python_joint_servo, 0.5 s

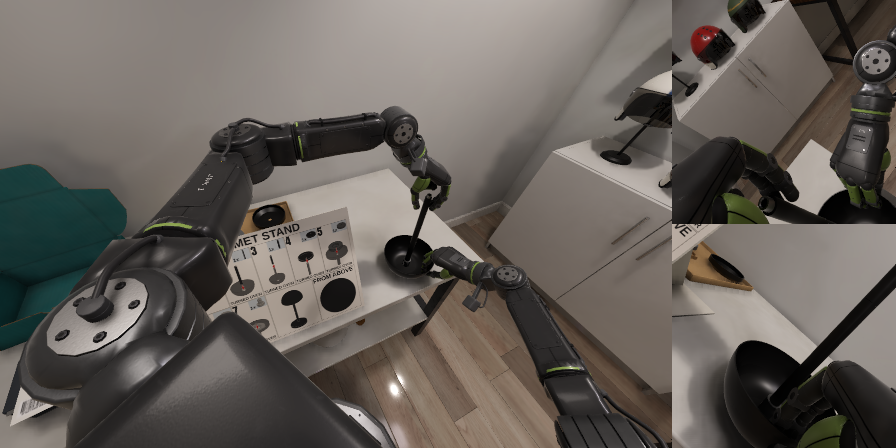R joints 47 5 -50 45 92 -47 -72, 571 68 49, 9 35 -93, 25 90 36, 0, tips 14 38 124, 22 51 124, 6 52 126, -10 43 56, -22 41 51. L joints 86 41 -84 83 92 -57 -9, 585 144 267, 0 0 -100, -66 75 0, 22, tips 16 -29 124, 24 -65 125, 6 -66 125, -10 -39 64, -22 -40 57. Torso joints 465. Base. Head 37 46. Camera 89 50 674, 55 41 -73, 60 -80 0
right.servo_j([0.828, 0.080, -0.866, 0.794, 1.614, -0.824, -1.255])
right.gripper.move(0.000)
right.move_thumb(0.014, 0.038, 0.124)
right.move_index(0.022, 0.051, 0.124)
right.move_middle(0.006, 0.052, 0.126)
right.move_ring(-0.010, 0.043, 0.056)
right.move_little(-0.022, 0.041, 0.051)
left.servo_j([1.508, 0.710, -1.468, 1.443, 1.605, -0.988, -0.151])
left.gripper.move(0.022)
left.move_thumb(0.016, -0.029, 0.124)
left.move_index(0.024, -0.065, 0.125)
left.move_middle(0.006, -0.066, 0.125)
left.move_ring(-0.010, -0.039, 0.064)
left.move_little(-0.022, -0.040, 0.057)
torso.move(0.465)
base.move(0.000, 0.000, 0.000)
head.move(0.644, 0.810)

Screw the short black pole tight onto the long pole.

right.servo_j([0.829, 0.079, -0.866, 0.793, 1.615, -0.824, -1.256])
right.move_thumb(0.016, 0.048, 0.121)
right.move_index(0.021, 0.043, 0.121)
right.move_middle(0.005, 0.048, 0.124)
right.move_ring(-0.011, 0.042, 0.056)
right.move_little(-0.021, 0.041, 0.051)
left.servo_j([1.579, 0.636, -1.579, 1.654, 0.998, -1.266, 1.148])
left.move_thumb(0.016, -0.028, 0.124)
left.move_ring(-0.010, -0.040, 0.066)
left.move_little(-0.022, -0.040, 0.059)
